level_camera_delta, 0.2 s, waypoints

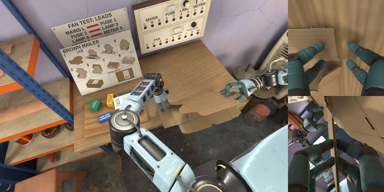R 336 698 445, -94 23 -24, 34 73 -59, 0, tips 19 -9 128, 19 4 127, -19 5 126, -19 -7 128. L 21 757 449, 22 98 -4, -23 9 97, 42, tips 18 30 131, 19 -28 131, -19 -28 131, -19 28 131. Base. Camera 1559, -10 82 56, 99 12 0

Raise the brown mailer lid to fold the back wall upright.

R493487517483501491500t500522487i500471477m500465467r500535472 L500503499499500499498t500498500i500499500m500499500r500500500 B500500500
